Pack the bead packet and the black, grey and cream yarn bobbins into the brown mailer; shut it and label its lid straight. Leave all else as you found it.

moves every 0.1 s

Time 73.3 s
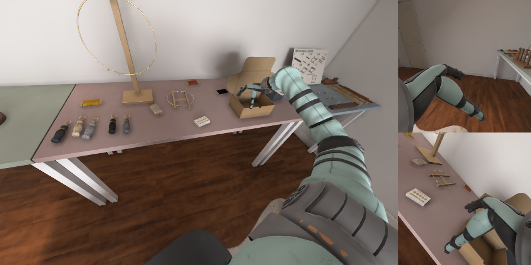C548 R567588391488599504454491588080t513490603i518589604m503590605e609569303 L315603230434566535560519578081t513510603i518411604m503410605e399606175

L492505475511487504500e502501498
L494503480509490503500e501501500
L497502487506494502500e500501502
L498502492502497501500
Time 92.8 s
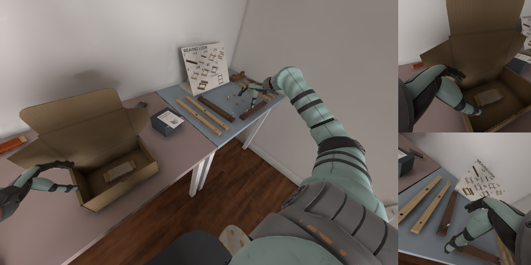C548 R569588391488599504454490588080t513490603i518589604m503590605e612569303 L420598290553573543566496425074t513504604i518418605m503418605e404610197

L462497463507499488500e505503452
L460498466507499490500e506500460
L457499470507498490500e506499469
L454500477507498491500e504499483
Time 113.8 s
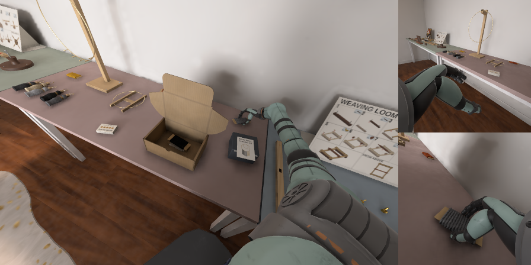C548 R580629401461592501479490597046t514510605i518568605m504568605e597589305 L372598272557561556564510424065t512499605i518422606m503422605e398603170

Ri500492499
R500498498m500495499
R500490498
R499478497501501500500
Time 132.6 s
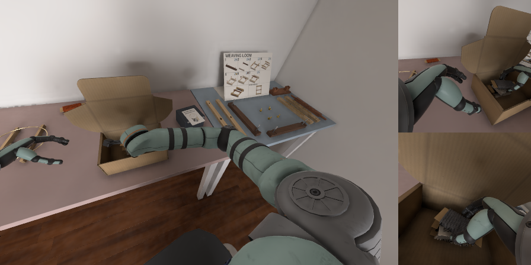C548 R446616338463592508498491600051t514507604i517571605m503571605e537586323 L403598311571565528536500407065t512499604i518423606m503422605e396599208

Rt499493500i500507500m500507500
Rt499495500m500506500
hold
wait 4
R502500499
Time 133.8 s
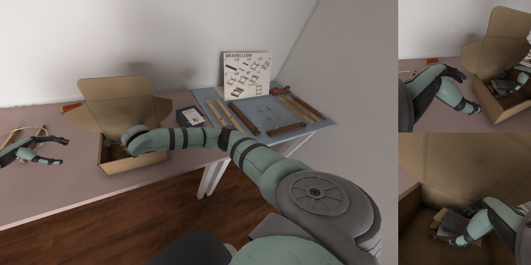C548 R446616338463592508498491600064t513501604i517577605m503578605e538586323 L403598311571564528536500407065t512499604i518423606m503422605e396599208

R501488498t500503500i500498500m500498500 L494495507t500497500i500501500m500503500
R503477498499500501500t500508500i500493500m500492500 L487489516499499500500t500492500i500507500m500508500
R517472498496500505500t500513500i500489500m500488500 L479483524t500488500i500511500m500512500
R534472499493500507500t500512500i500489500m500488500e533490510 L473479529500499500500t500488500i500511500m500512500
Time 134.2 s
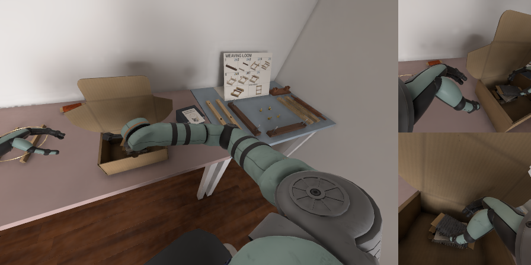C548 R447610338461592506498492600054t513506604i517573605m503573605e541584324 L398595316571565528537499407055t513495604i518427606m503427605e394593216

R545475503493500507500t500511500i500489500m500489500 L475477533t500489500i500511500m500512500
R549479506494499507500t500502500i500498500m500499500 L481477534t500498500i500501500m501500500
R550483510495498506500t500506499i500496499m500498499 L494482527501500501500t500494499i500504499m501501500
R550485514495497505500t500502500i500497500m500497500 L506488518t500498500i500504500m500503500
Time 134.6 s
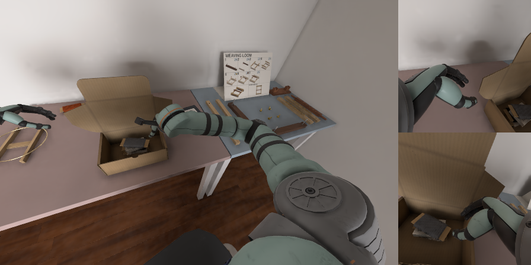C548 R468599341450587497497502600034t513516604i517563605m503563605e564579326 L388586332572564527536499407035t513484604i518436605m504436605e394581232

R548485519496496506500t500499500i500499500m500499500 L507494509t500497500
R545484524497495506500t500504500i500496500m500498500 Lt500498500i500502500m500501500
R540485530497495506500t500501500i500499500m500498500 Lt500499500i500501500m500501500
R535486535497494507500t500503500i500498500m500499500 Lt500498500i500503500m500501500
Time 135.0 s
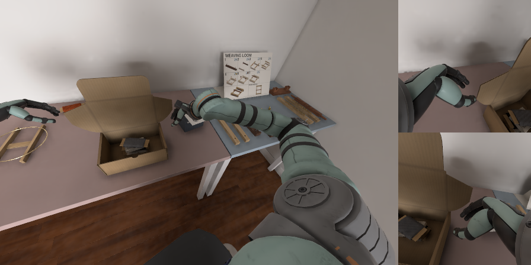C548 R487592351443581488489507599027t513519604i517559605m503560605e589569320 L389584335571564528536500407028t513481604i518441605m503440605e395579234

R526486541498492509500t500507499i500495499m500497500 Lt501493499i500506499m500503499
R517486544500490511500t500500501i500501500m500499500 Lt500500501i500499500m500501500
R503488539501489512500t500498500i500502500 Lt500502500
R492491530502489512500 Li500497500
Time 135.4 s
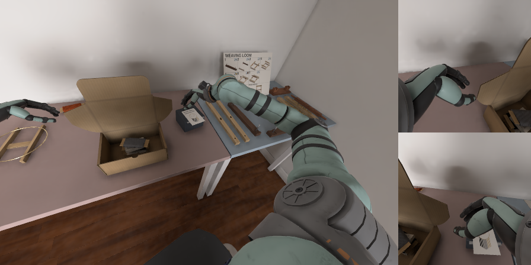C548 R494586369434572478474506596024t513521605i517558605m503558605e594567318 L389584335571564528537500407025t513479605i518442605m503441605e395579234

R486495516502491510500 Li500499500
R486498503502493507500
R492499497502497504500
hold
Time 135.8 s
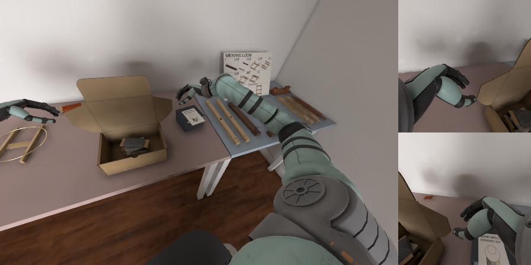C548 R489584374429565472463500593027t513519604i517559605m503559605e589573319 L390584335571564528537500407027t513481604i518441605m503441605e395579234

R500500497
hold
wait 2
L500499497
hold
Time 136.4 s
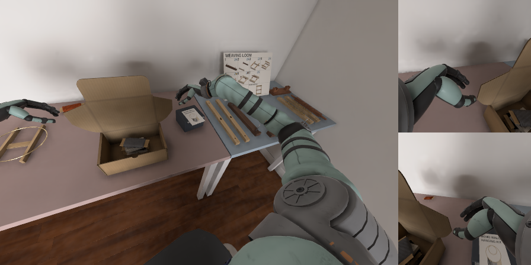C548 R489584373429564472464500593027t513519604i517559605m503559605e589573319 L389584335571564528537500407027t513481604i518441605m503441605e395579234

R500500498
L500499497
hold
R501499498
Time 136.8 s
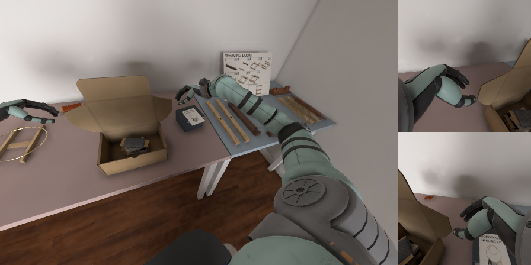C548 R488585373429564472464500593027t513519604i517559605m503559605e589573319 L389584335571564528537500407027t513481604i518441605m503441605e395579234

R498499497 L505499499501500500500
R491498494 L511499501
R486498492 L516499503
R484498491 L517499504
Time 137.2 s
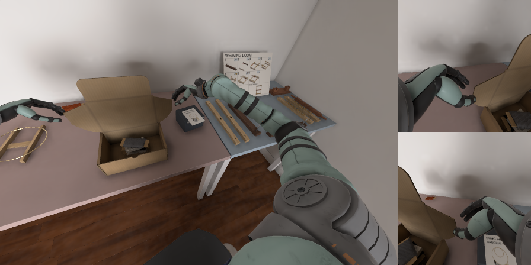C548 R484584372429564472464500593027t513519604i517559605m503559605e587574320 L394584337571564528537500407027t513481604i518441605m503441605e396580234

R484499491t500505500i500496500m500495500 L517499504t500495500i500505500m500505500
R485499492 L517499504
R490499494i500496500m500495500 L513500502i500505500m500505500
R496499496500500501500t500504500i500496500m500495500 Lt500496500i500505500m500505500
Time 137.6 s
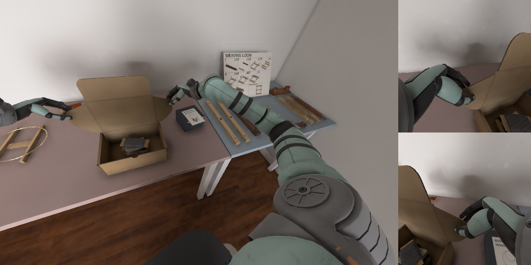C548 R478584369429564472464500593018t513524604i517555605m503553605e583574322 L400584339571564528537500407018t513476604i518446605m503446605e398582236

Ri500496500m500495500 L502499498i500505500m500505500
Rt500503500i500496500m500495500 Lt500497500i500505500m500505500
Rt500503500i500495500m500495500 Lt500497500i500505500m500505500
Rt500504500i500495500m500495500 Lt500496500i500505500m500505500
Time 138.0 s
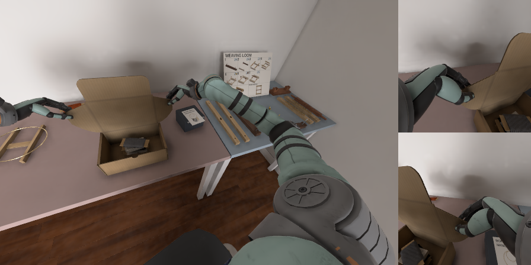C548 R478584369428564472464499593010t513527604i517551605m503548605e583575322 L400584339571564528537500407009t513473604i518451606m503452605e398582236

Rt500504500i500495500m500495500 Lt500496500i500506500m500505500
Rt500504500i500495500m500495500 Lt500496500i500505500m500505500
Rt500504500i500495500 Lt500496500
Rt500502499i500498499m501499499 Lt500499500m500501499
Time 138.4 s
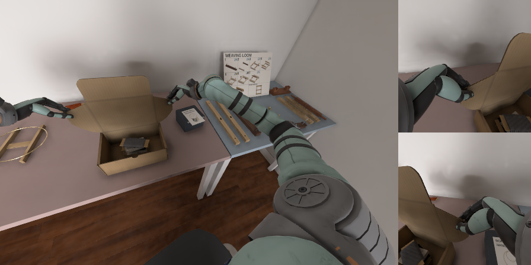C548 R478584369428564472464499593001t513530605i517544606m503543606e583575322 L400584339571564528537500407001t513470605i518456606m503457606e398582236

Rt500508497i500496498m501497498 Lt500494498i499506498m500502498
R500500497500502500500t501513495i500493496m501495497 L501499496501497500500t501487495i499509496m500504497
R501500495501506500500t501515494i499492496m500494497 L502499495501493501500t502484493i499511495m501505497
R502500492502511500500m500493497 L502499492501489501500t502485494
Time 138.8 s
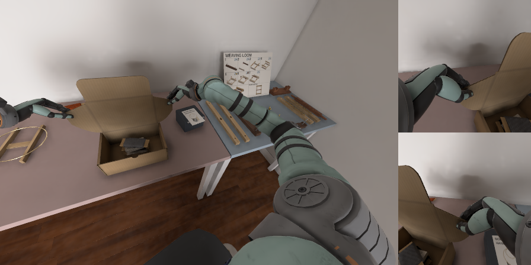C548 R478584368427564477470499595000t513532604i517543604m503543605e584575321 L400584338568565534543501410000t513468604i519458605m504457605e397583234

R503500490502515500500i499493497 L503499490502485501500t502485494m501506497e504514492
R502500489503517500500 L505499490503483501500m500506498
R502500489503518500500m501493496 L506500490503482502500
R501501489502519500500 L507500491502482502500
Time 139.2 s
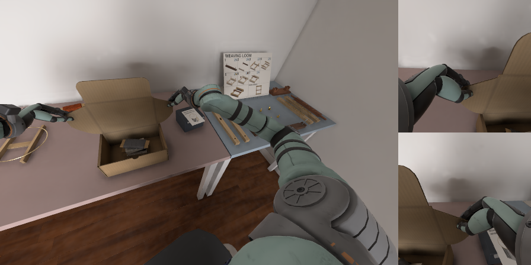C548 R479584366424565497492495600000t512533603i517543604m503544606e584579320 L401585336557565551562506422000t513468604i519459605m504456606e398591227

R500501488502519500500 L508500491502482501500
R499500487501518501500 L509500491501482500500m500508496
R498500486499518501500t503512495m500490495 L511500492500482498500
R496500485497518501500 L513500492499482497500
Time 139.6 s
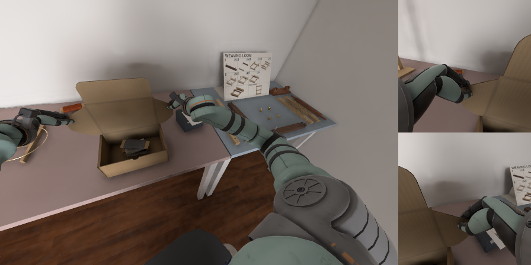C548 R480584362426564522523494597000t511533603i517543604m502545606e577586319 L404584332539564567584506445000t512467603i519458605m503456606e402598225

R494500484495518501500e457523500 L515500493498483495500
R493500484494518501500e448531492 L516500494497483494500
R492501485494517502500e440538482 L516500495497483494500
R491501485494517503500t503513495m503493496e436537474 L516500495498483494500t504486495i497510496m501509495
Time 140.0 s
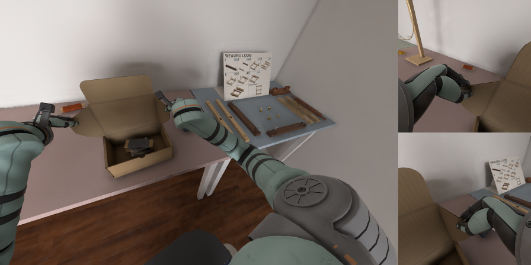C548 R478584357431564534546502589000t513532603i517543604m502542605e559600315 L408584330527563572594498466000t511467603i519459605m503455606e411603230

R490501485494517503500e435530468 L517501496498483493500
R489501485495517503500e439520466 L517501497498483493500e520497519
R488501486495517504500e447510470 L517501498499483494500e518495518
R487501486496517505500e453504472 L517502499500482494500t506486495m500510495e524498518
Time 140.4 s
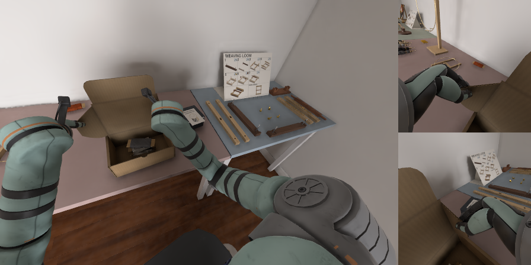C548 R475584353438563547567512573000t514531604i517543604m505543605e533611299 L413584329514562577599489492000t511468604i517459605m504455606e422605237

R487502487497517505500e459501472 L518503501501482494500
R487504486499516506500e468499476 L519504500503483494500
R488506485501515507500e480499483 L518507498505485495500
R493511482504511507500e496505487 L516511492507489498500
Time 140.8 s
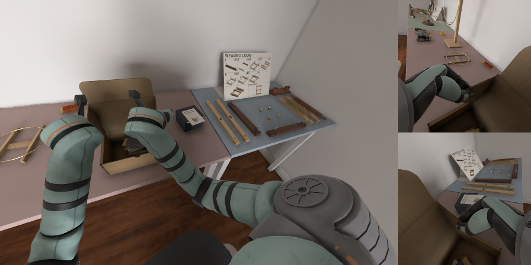C548 R471586347447557563583521551000t514531604i517543604m505544605e519612286 L420586328497556583596479518000t512469604i517459605m504457605e435607241

R500516479507504507500e515514487 L513517485510495501500t505484494i500509496e503516480
R504521478510499506500t501515495i500494498e528519486 L510522482511499503500e491519469
R505525481511498506500e534519485 L509525483511502503500e481516466
R505528483511497505500e535517484 L507528485511503504500
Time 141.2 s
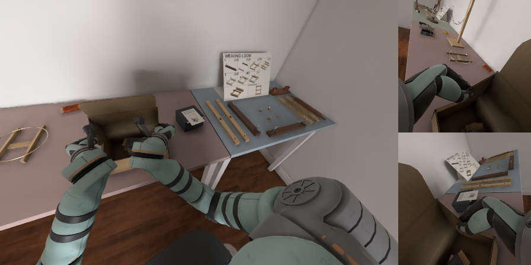C548 R473594340444541572582520553000t514531604i518543605m505544605e529621278 L423594321493540591597480516000t513469604i518460605m504457605e434616229

R504530486511496504500e534515481 L505530487511503505500
R503529489510496503500e530512481 L504529489510503504500
R503525492509496502500e524508484 L503525492508504504500e488505476
R501518494506496501500t501508498i500497499m499496498e515504489 L502518495505503504500t502491497i499504498m500504498e496504485
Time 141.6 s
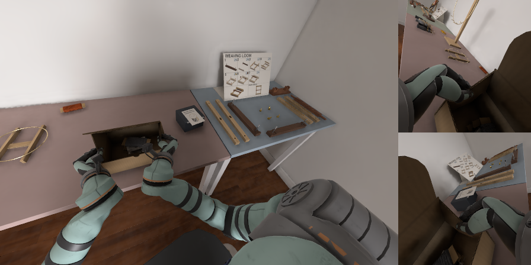C548 R475604336439527575579515559000t513532604i518543605m505544605e543626268 L425604317495526596598484510000t513470604i518459605m504457605e427620214

Rt501500500i500500501m500501500 L501510497t499500500i500499500m500499500
Rt500499500i500501500 L501504499t500501500
R500502499500499500500t500498500i500501500m501502500 Lt500501500i500499500m500498500
R500501499t500498500i500502499m501502500 Lt500502500i500498500m500498500
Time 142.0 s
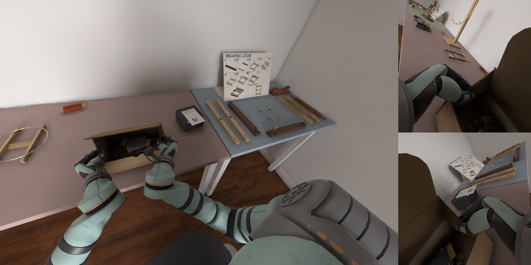C548 R475606335438526574578515560003t514530605i518545605m505545605e545627266 L425606316495525597598485509003t513472605i518458605m504456606e427621212

Rt500497500i500502499m500503500 Lt500502500i500497500m500497500
Rt500492500i500510500m500511500 Lt500507500i500487500m500490500
Rt499491500i500512500m499512500 Lt500509500i500485500m500487500
Rt499494500 Lt500506500i500488500
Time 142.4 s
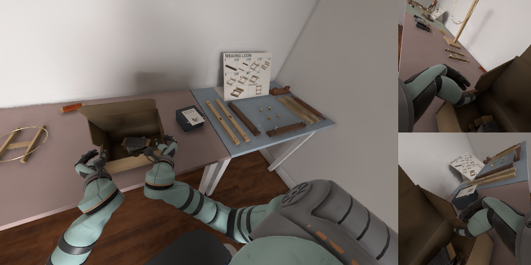C548 R475606335438526574578515560018t513523605i518554605m505554605e545627266 L425606316495525597598485509018t513478605i518447605m504447606e427621212

Rm499504500
hold
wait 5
L502500499
hold
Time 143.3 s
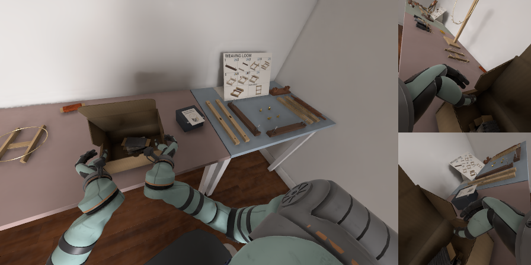C548 R475606335438526574578515560025t513520605i518558605m504558605e545627266 L425606316495525597598485509027t513480605i518441605m504441606e427621212

hold
hold
R506496490 L503496489e505503496
R513492482 L504492478499501500500e512507488
R522491481 L499490472e513508481
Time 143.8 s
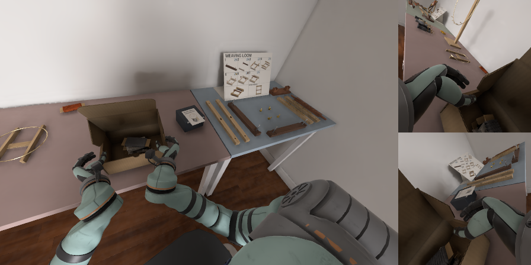C548 R477604331438526574578515561025t513520605i518558605m504558605e547627263 L426604312496526596598485508027t513480605i518441605m504441606e431623208

R529492485t500498500i499502501m499502500 L491491470t500502500i500498500m500498500e511507478
R532494488t500492500i499508501m499508500 L486493470e505505477
R532494494501500498500t500487500i500513500m500513500 L484495473500500501500e504504479
R524492507501499493500t500483500i500516500m500516500 L488494480498501507500e502502485
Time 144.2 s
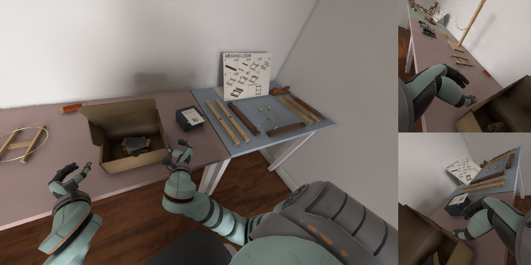C548 R490601327438527574578514561039t513514605i518566606m503566606e558628260 L420601300497527596599485508030t513482605i518440605m504439606e435626196

R515490522500497488500t500482500i500517500m500517500 L495492488496503513500e497500493
R508488537499494488500t500482499i500517499m500518500 L502488495496504515500
R503487547497492491500t500487498i500512498m500513499e493492545 L508484499496504516500
R499488551495490494500e491489549 L514479504496505517500
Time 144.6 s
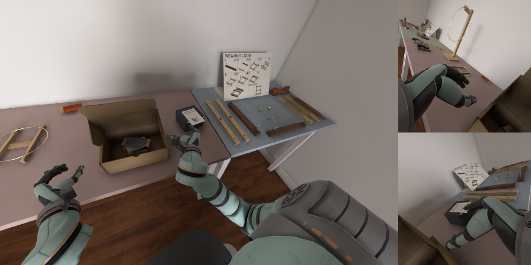C548 R494596342437538567574503567080t512493604i518588605m503587606e559626272 L420596297496531595600507502030t513482605i518439605m504439606e433625194

R496489551493488496500e492485549 L518476508496505517500
R493491549491487499500m500501500e493482547 L523472511497506517500
R490493546490487501500e495479545 L526469513497507516500
R489496539489486503500 L528468516497507516500
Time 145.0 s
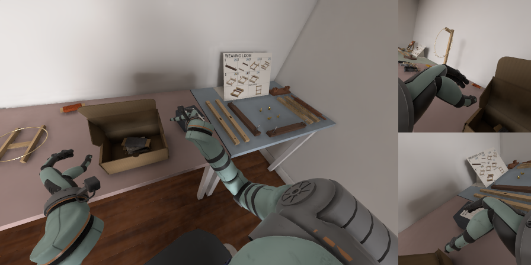C548 R490593363427548549560511580080t512490603i518586605m503589605e557619291 L429584301495536593594532493030t513482605i518439605m504439606e429623205

R489499532489486504500 L529467518497507516500
R488500525488487505500 L530466519497508516500e488481544
R488501519488487505500 L530467519497509516500e483475544
R487503513488487506500 L528468520497509516500e486473541
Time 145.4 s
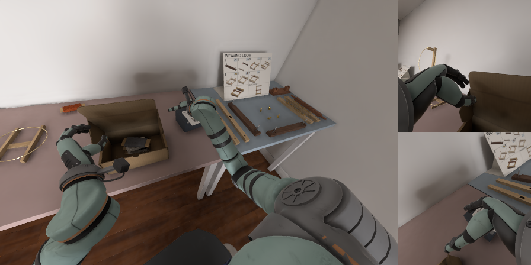C548 R485593373417549527544527586080t512490603i518586605m503589605e556612302 L440571309496539592584551482030t513482605i518439605m504439606e426616223

R488504509487488506500 L527469520497509515500e489473538
R488505506487488506500 L526471519497510515500e489472534
R488506504486488505500 L524474519496511515500e487471530
R488506501486489505500 L521478519496511514500e485470525
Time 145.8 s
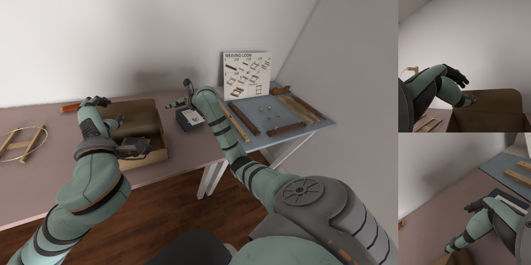C548 R479596377410543498522549585080t512490603i518586605m503589605e554607308 L454557319499543590564570467030t513482605i518439605m504439606e424604239

R488505498486489505500 L518482518496510514500e484470520
R488505496486489505500 L514487516495510513500e484474513
R489505495486490505500 L511492514495511513500e481476508
R489505494486490505500 L507499513495511513500
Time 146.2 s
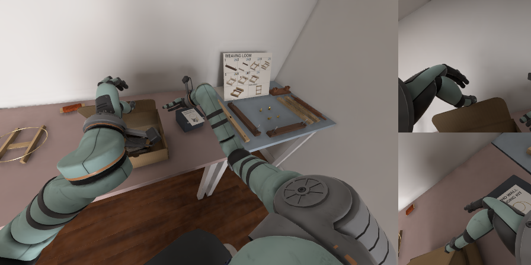C548 R474598376409535477506565576080t512490603i518586605m503589605e551603312 L460552326502549587545577455030t513482605i518439605m504439606e419593246

R489505493486489505500 L503505511494510512500
R490505493486490504500 L500507508495509510500
R491504492486490504500 L499507505496507507500
R491503490486490504500 L499505501
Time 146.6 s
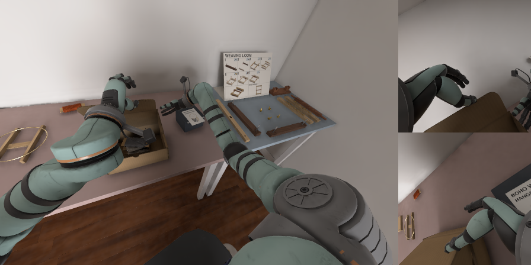C548 R470600373412521457490580559080t512490603i518586605m503589605e547598316 L462554331504556583524580445030t513482605i518439605m504439606e412586246

R491503490486490503500
R492502490486490502500
R493501490486491502500
R495500491489493502500
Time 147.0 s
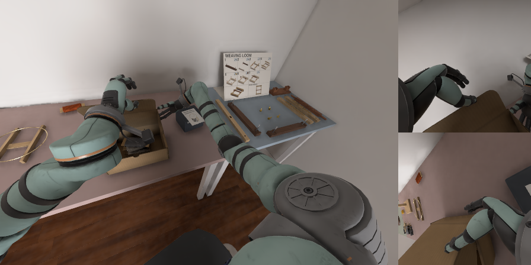C548 R466601370420505441478590538080t513490603i518586605m503589605e541593319 L461555332505557582522579443030t513482605i518439605m504439606e411586246

R496499493492494501500
R498499495
hold
hold
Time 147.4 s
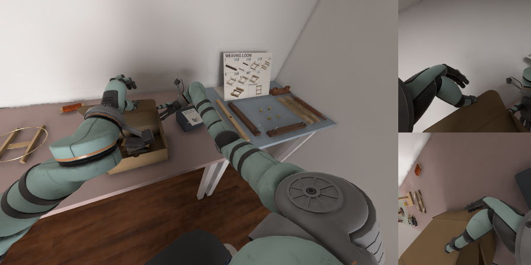C548 R464602368424498435474593527080t513490603i518586605m503589605e538590321 L461555332505557582522579443030t513482605i518439605m504439606e411586246

hold
hold
hold
L500499497
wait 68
